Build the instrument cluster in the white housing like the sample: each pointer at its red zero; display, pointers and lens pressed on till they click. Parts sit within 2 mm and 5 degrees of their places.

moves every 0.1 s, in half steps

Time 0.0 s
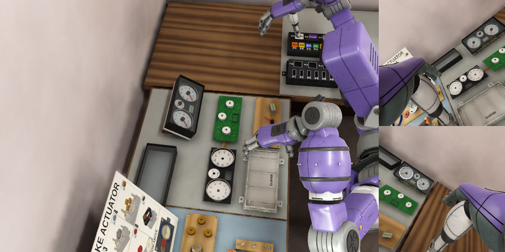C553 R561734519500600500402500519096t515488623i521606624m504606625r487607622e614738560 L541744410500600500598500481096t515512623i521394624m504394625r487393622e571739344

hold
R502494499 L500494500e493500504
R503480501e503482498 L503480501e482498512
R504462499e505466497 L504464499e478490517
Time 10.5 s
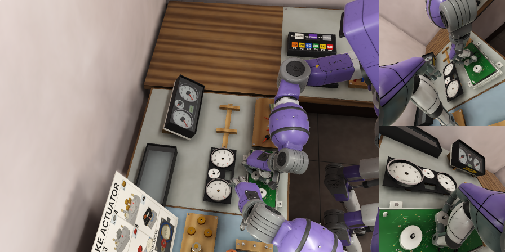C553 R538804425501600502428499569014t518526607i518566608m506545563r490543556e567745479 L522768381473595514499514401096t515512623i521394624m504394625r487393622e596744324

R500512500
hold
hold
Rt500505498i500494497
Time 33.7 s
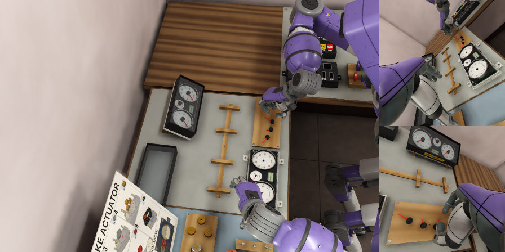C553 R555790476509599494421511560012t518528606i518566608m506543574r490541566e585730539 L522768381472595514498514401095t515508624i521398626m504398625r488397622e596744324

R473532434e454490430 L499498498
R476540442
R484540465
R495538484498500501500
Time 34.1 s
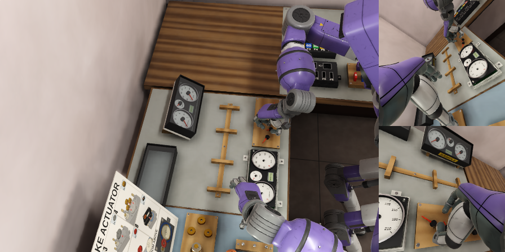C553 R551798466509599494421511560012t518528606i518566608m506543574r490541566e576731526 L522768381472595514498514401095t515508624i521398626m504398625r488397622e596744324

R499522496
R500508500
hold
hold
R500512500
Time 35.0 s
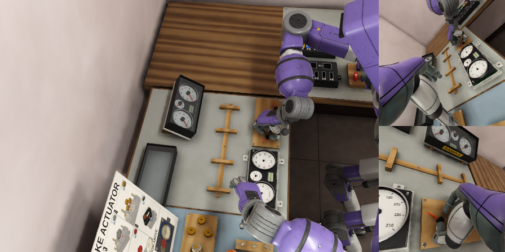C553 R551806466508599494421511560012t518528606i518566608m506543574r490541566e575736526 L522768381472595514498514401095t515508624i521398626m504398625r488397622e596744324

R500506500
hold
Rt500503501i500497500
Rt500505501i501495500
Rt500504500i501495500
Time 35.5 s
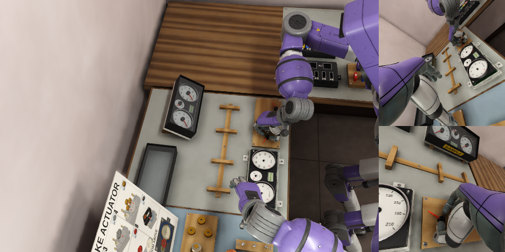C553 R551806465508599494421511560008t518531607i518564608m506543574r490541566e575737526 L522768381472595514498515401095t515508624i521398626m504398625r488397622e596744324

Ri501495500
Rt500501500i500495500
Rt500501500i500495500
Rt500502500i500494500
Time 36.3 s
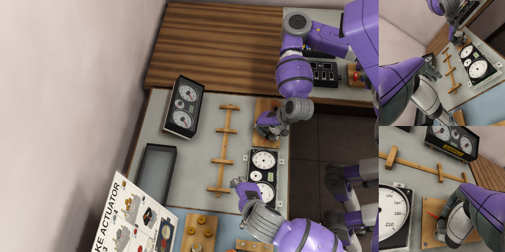C553 R551806466508599494421511560002t518533606i518557608m506543572r490541564e575737526 L522768381472595514498515401095t515508624i521398626m504398625r488397622e596744324

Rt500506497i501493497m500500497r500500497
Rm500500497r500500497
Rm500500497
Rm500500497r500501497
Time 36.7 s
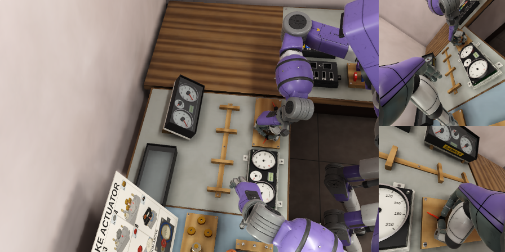C553 R551806466508599494421511560002t518534606i518557608m507543568r490541560e575737526 L522768381472595514498515401095t515508624i521398626m504398625r488397622e596744324

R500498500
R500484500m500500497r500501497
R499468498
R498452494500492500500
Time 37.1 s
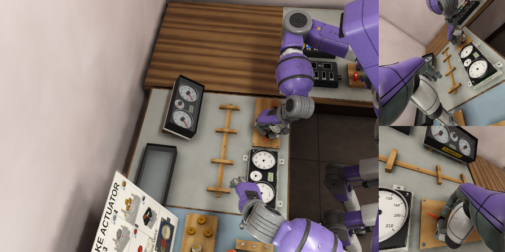C553 R551803465508599494421511560002t518534606i518557608m507544565r490542557e575735526 L522768381472595514498514401095t515508624i521398626m504398625r488397622e596744324

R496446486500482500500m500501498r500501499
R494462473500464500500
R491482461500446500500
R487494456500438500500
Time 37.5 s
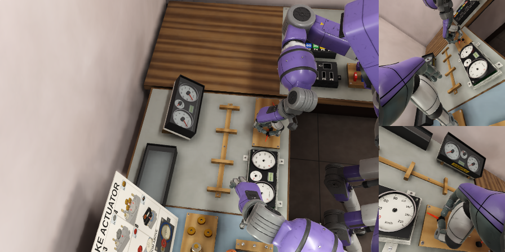C553 R550795460510599496408510538002t518534606i518557608m507544563r490543556e576730526 L522768381472595514498515401095t515508624i521398626m504398625r488397622e596744324

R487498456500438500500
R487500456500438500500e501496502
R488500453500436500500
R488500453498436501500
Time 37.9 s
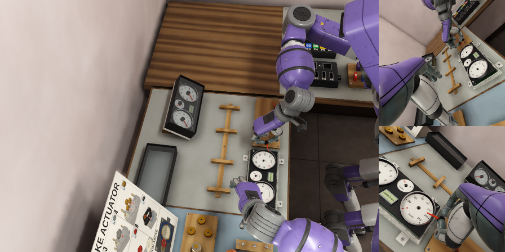C553 R547795450511599502401511493002t518534606i518557608m507545563r490543556e576729526 L522768381472595514498514401095t515508624i521398626m504398625r488397622e597743324

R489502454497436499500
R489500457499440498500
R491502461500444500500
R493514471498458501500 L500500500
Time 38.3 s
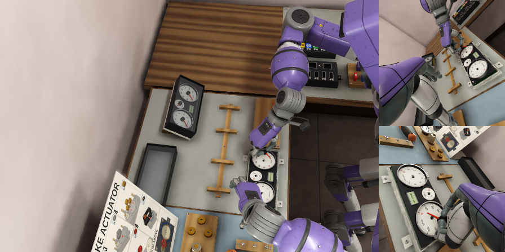C553 R545795441510599506414511451002t518534606i518557608m507545563r490543556e575731524 L522768381472595514498514401095t515508624i521398626m504398625r488397622e597743324

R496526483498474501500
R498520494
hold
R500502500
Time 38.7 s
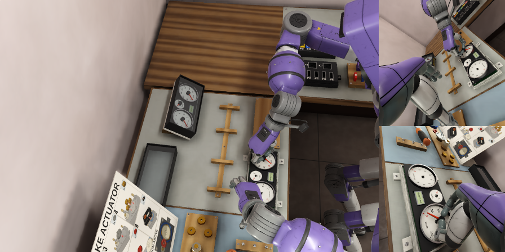C553 R545798439508599506420511441002t518534606i518557608m507545563r490543556e574734524 L522768381472595514498514401095t515508624i521398626m504398625r488397622e597743324

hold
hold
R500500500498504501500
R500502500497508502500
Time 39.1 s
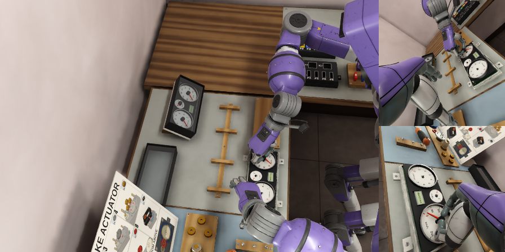C553 R545799439508600506419510442002t518534606i518557608m507545563r490543556e574735524 L522768381472595514498515401095t515508624i521398626m504398625r488397622e597743324

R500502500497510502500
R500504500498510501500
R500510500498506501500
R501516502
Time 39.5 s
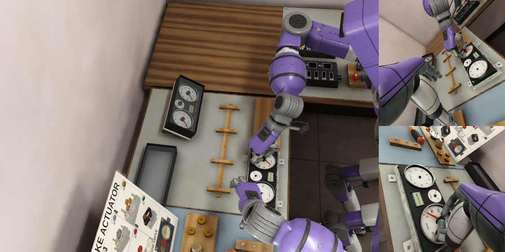C553 R544800439507600503416508447002t518534606i518557608m507545563r490543556e574736524 L522768381472595514498515401095t515508624i521398626m504398625r488397622e597743324

hold
R500504500
hold
hold
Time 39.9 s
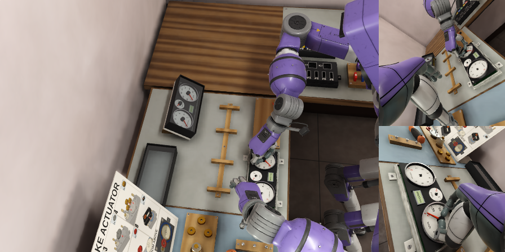C553 R545801439507600503416508447002t518534606i518557608m507545563r490543556e574737524 L522768381472595514498514401095t515508624i521398626m504398625r488397622e597743324

Rt500504498i501494497
Rt500501499i500498499
Rt500499500i500501500
Rt500498500
Rt500497500i500502500
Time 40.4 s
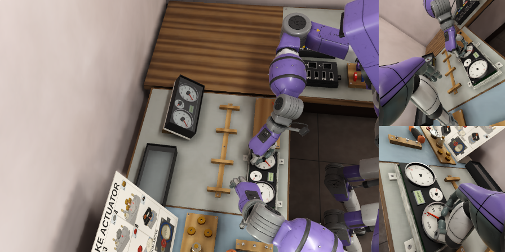C553 R545801439507600503416508447004t518532606i518558608m507545563r490543556e574737524 L522768381472595514498515401095t515508624i521398626m504398625r488397622e597743324

Rt500497500i500503500
Rt500496500i499507500m500499502r500499502
Rt500498500i499505499m500499506r500499505
Rm500499508r500498506
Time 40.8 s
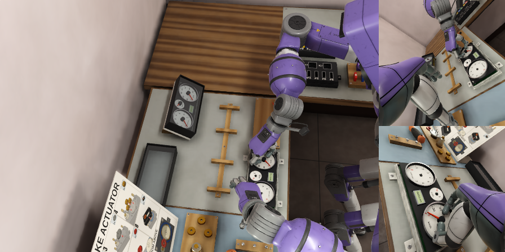C553 R545801439507600503416508447010t517529606i518564608m507543567r490542560e574737524 L522768381472595514498514401095t515508624i521398626m504398625r488397622e597743324

Rt500501500r500498506
Rm500500505r500499505
hold
Rm500500503
hold
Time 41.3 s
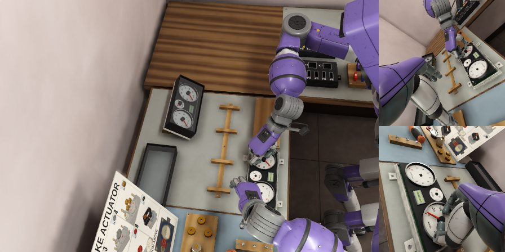C553 R545801439507600503416508447009t518529606i518565607m507543574r490540565e574737524 L522768381472595514498515401095t515508624i521398626m504398625r488397622e597743324

hold
R501476504500506500500e503478501
R502454511500514500500e507460503
R508456526500534500500e509468511
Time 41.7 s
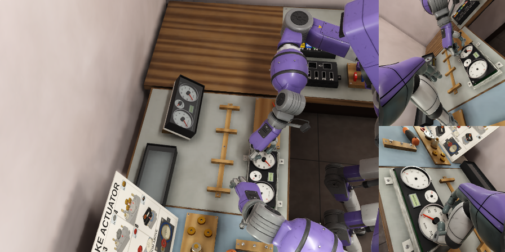C553 R545795441507600503412507454009t518529606i518565607m507543574r490540566e575733525 L522768381472595515498515401095t515508624i521398626m504398625r488397622e597743324

R514476543501554497500e508482509
R514490551501564497500e507488510
R517496551502566499500t500498500i500501500e503492505
R518500553502568499500e502490499
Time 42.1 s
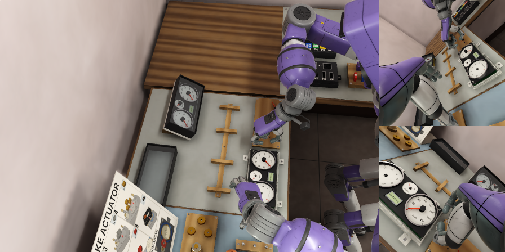C553 R548793451509600499400509499011t518528606i518565607m507543574r490540566e577730527 L522768381472595514498515401095t515508624i521398626m504398625r488397622e597743324

R515500552502566499500
R515500552501566497500
R518502553501568497500
R518502553501568497500
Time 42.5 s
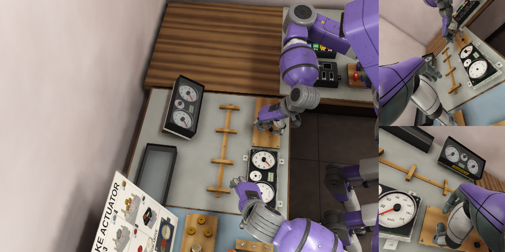C553 R552793462508599494412510546012t518528606i518566607m507543574r490540566e577729527 L522768381472595514498515401095t515508624i521398626m504398625r488397622e597743324

R518502553502568499500e502486499
R517506551502566499500e504472495 Le500500500
R515514545502560496500e505466497
R509530532501542497500e500486493
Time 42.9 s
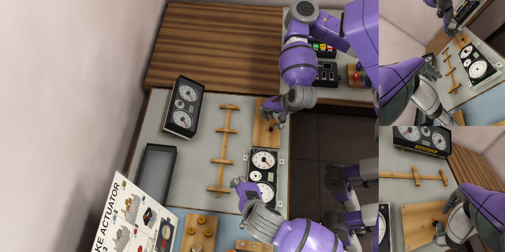C553 R555795472506599491442511580012t518528606i518566607m507543574r490540566e578725527 L522768381472595514498515401095t515508624i521398626m504398625r488397622e597743324

R505540518502522499500
R502530506
hold
R502500499500500500500
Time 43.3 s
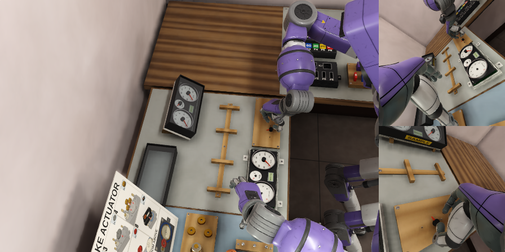C553 R556800474506599491446510584012t518528606i518566607m507543574r490540566e577726527 L522768381472595514498514401095t515508624i521398626m504398625r488397622e597743324

hold
R500500500
R498502501
R499514498
R499526498
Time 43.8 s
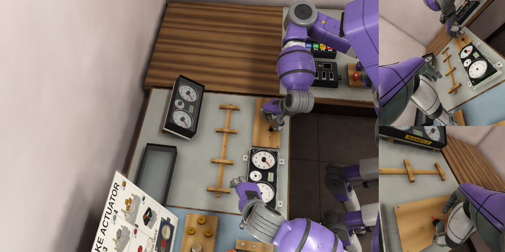C553 R556801474506599491446510584012t518528606i518566607m507543574r490540566e577727527 L522768381472595514498514401095t515508624i521398626m504398625r488397622e597743324

R500530500
R500526500
R500516500
hold
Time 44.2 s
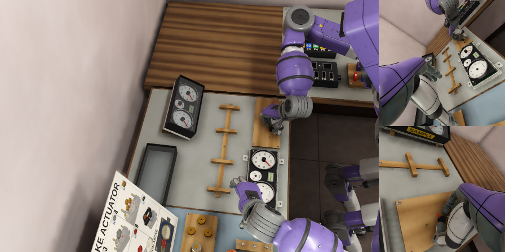C553 R555806474506599491446510584012t518528606i518566607m507543574r490540566e576731526 L522768381472595514498514401095t515508624i521398626m504398625r488397622e597743324

hold
Rt500503500i500498500
Rt500505500i500495500
hold
Rt500503500i501495500
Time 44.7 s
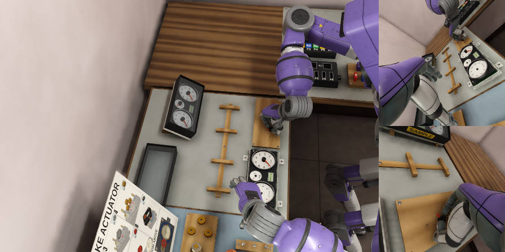C553 R555806474506599491446510584006t518532606i518562608m507543574r490540566e576731526 L522768381472595514498515401095t515508624i521398626m504398625r488397622e597743324

Ri501495500
Rt500502500i501495500
Rt500502500i500495500
Rt500500499i500499499
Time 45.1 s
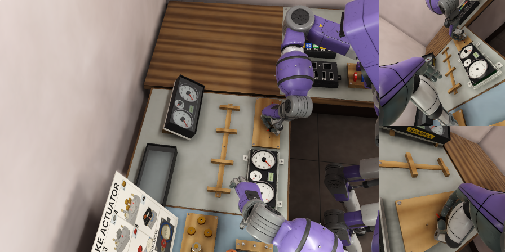C553 R555806474506599491446510584002t517533607i519557608m507543574r490540566e576730526 L522768381472595514498515401095t515508624i521398626m504398625r488397622e597743324

Rt500502498i500498498m500500498r500500499
Rt501504497i501496497m500500497r500500497
Rt501505498m500500497
Ri501494497m500500497r500500497
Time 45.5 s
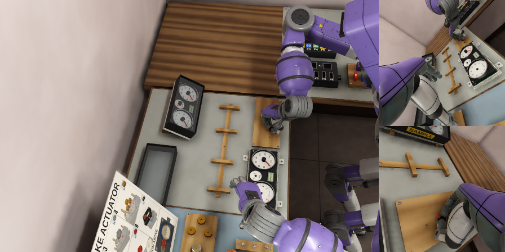C553 R555806474506599491446510584002t518534606i518558608m507543572r490540563e576731526 L522768381472595514498515401095t515508624i521398626m504398625r488397622e597743324

Rt500502499i500496498m500500497r500500497
Rm500500497
Rm500500497r500501498
R500498500m500501498
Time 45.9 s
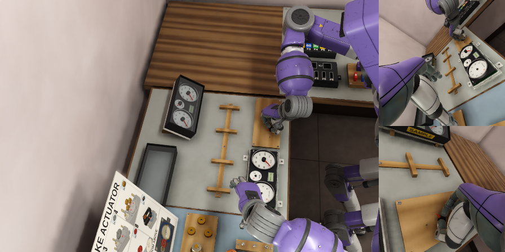C553 R555806474506599491446510584002t517533606i518558608m507543568r490541560e576730526 L522768381472595514498515401095t515508624i521398626m504398625r488397622e597743324

R500482500
R499464498
R493448483500494500500
R486446464500486500500
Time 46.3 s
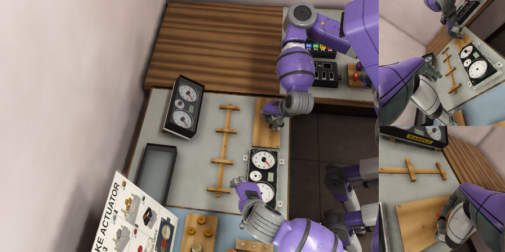C553 R555800472506599491445510583003t518533606i518558608m507544567r490541559e577727526 L522768381472595514498514401095t515508624i521398626m504398625r488397622e597743324

R474462436500474500500
R467486414500466500500e476488434
R463498400500462500500
R463500400500460500500
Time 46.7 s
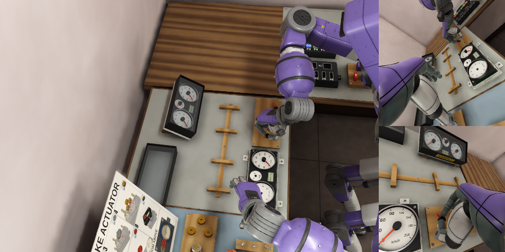C553 R548795456508599493428510568003t518533606i518558608m507544567r490541559e572724513 L522768381472595514498514401095t515508624i521398626m504398625r488397622e597743324

R464502402498462501500t500503498i501496498m500500499
R463500400498462501500t500504498i501495498m500500498r500501498
R464500402498462501500i501494498
R467504409498464501500t501505497i501494497m500501498r500501498e488534446
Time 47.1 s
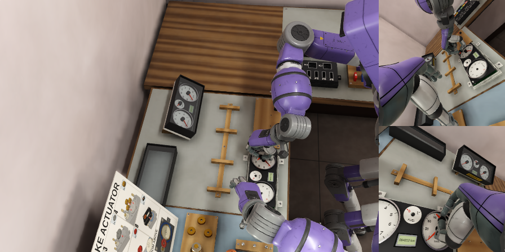C553 R541795435510599496412511545002t517534606i518558608m507544565r490542558e569726498 L522768381472595514498514401095t515508624i521398626m504398625r488397622e597743324

R475516433498472501500t501506497i501493496m500501498r500501498e487556463
R484528461498484501500e491554479
R492522484498492501500e496534493
R498508497t501505497i501494497m500500499
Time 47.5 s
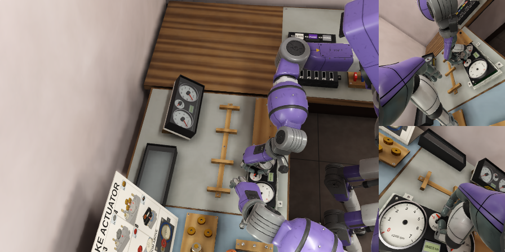C553 R537798425510599497406511532003t517533607i518558608m507545563r490543556e567735492 L522768381472595514498514401095t515508624i521398626m504398625r488397622e597743324

Rt501503498i501496498
R500500500t501502498i501497498m500499501r500499501
Rm500499503r500499502
R500502500499502503500t500502499e499510498
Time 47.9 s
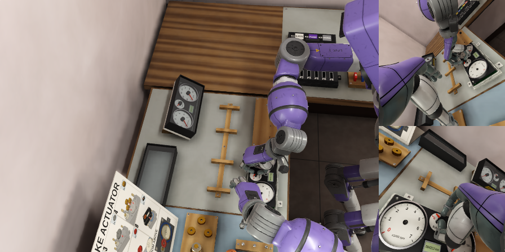C553 R537799425510599497406511532003t518534606i519558608m507544564r490542557e567735492 L522768381472595514498515401095t515508624i521398626m504398625r488397622e597743324

R500502500501502504500m500500502r500499502e499514498
R499504498501502504500e499516498
R499504498501502504500e499518498
R502510499501502504500e499524498
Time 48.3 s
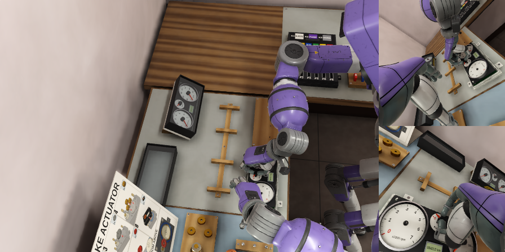C553 R537799424507600497406508533003t518533607i519558608m507544566r490541559e567739492 L522768381472595514498514401095t515508624i521398626m504398625r488397622e597743324

R500514500e499524498
R500512500
hold
Rm500500501
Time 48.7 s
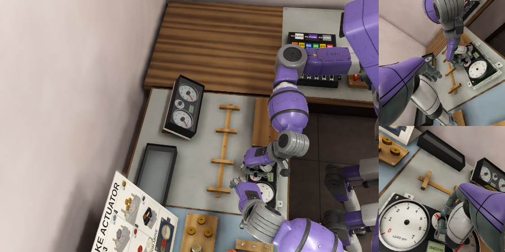C553 R537801424505600497406506534003t518533606i519558608m507544566r490541559e567742492 L522768381472595514498514401095t515508624i521398626m504398625r488397622e597743324

hold
Ri500498499
Rt500501500i500499500
Rt500499500i500501500m500500499
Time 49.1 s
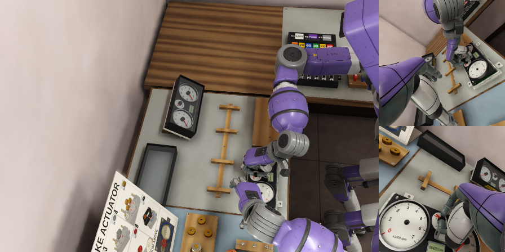C553 R537801424506600497406506534003t518533606i519558608m507544567r490541559e567742492 L522768381472595514498515401095t515508624i521398626m504398625r488397622e597743324

Rt500498500
Rt500497500i500502500
Rt500497500i500503500
Rt500497500i499506500m500500503r500499502
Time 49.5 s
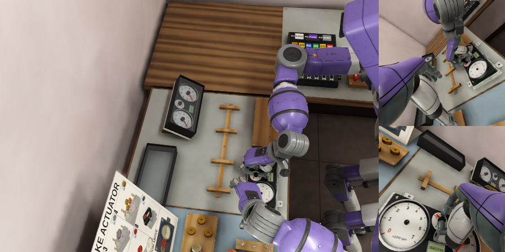C553 R537801425506600497406506534007t517530606i519560608m507544566r490541559e567742492 L522768381472595514498515401095t515508624i521398626m504398625r488397622e597743324

Rt500499500m500499505r500499505
Rm500500506r500499505
Rm499500505r500500504
hold
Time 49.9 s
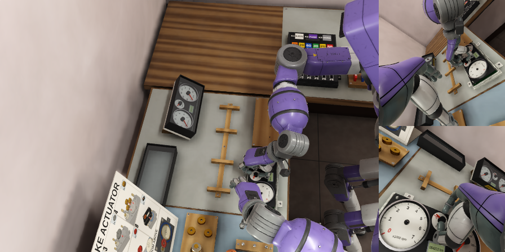C553 R537801425506600497406506534010t518529606i518565608m506544572r490540564e567742492 L522768381472595514498515401095t515508624i521398626m504398625r488397622e597743324

Rr500500502
Rm500500501
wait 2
R502476506500506500500
R507454517500514500500
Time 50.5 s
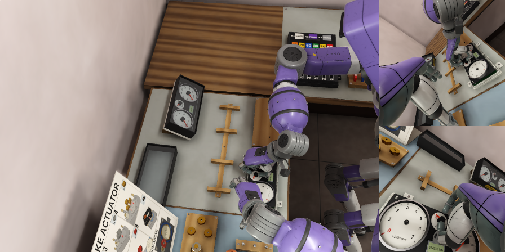C553 R537800425506600497407506535010t518529606i518565608m506544574r490540566e567741492 L522768381472595514498515401095t515508624i521398626m504398625r488397622e597743324

R517456544499534498500
R526476569499554498500e503480534
R529490584499564498500e506462534
R531496587499566498500t500498500i500501500e509448532
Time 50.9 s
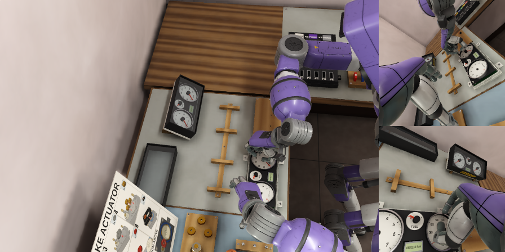C553 R542793437505600494424508564010t518529606i518565608m506544574r490540566e567735498 L522768381472595515498515401095t515508624i521398626m504398625r488397622e597743324

R532498589499570498500e513438534
R532500589501570497500t500499500e519438536
R532500592501570497500e520446537
R532500589501570497500e521458546
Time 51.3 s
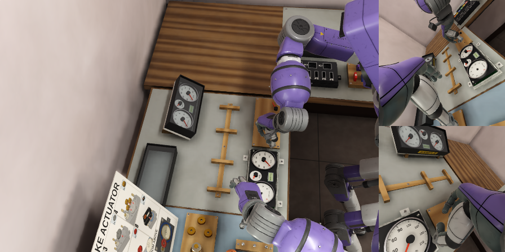C553 R548793456501600491464509593012t518528606i518566608m506544574r490540566e571723507 L522768381472595515498515401095t515508624i521398626m504398625r488397622e597743324

R532502589498570497500e520482556
R531502587498568497500e523484557
R531508587501568497500e526484557
R529514577501562497500e524490551
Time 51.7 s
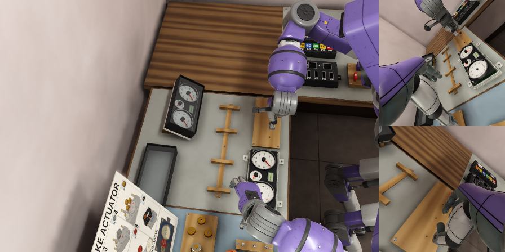C553 R555794475498599490514511598012t518528606i518566608m506544574r490540566e576719519 L522768381472595515498515401095t515508624i521398626m504398625r488397622e597743324

R521528553501542497500e514510539
R509540525500520500500
R504530509500508500500
hold
